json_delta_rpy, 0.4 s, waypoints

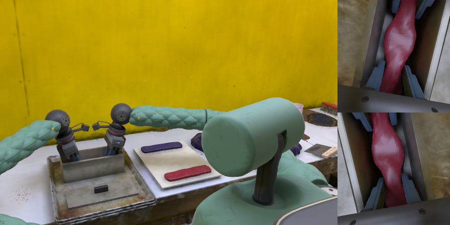R 794 157 66, 0 31 -95, 100 0 0, 32. L 794 271 66, 0 -31 -95, -100 0 0, 35. Base. Camera -340 405 682, 86 -39 -33, -41 -91 3

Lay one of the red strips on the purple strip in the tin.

{"right": {"position": {"x": 0.0, "y": 0.3, "z": -1.7}, "rotation": {"roll": -0.1, "pitch": 0.1, "yaw": 0.0}, "grip": 0.39}, "left": {"position": {"x": -0.1, "y": -0.3, "z": -2.5}, "rotation": {"roll": 0.0, "pitch": 0.1, "yaw": 0.0}, "grip": 0.38}}
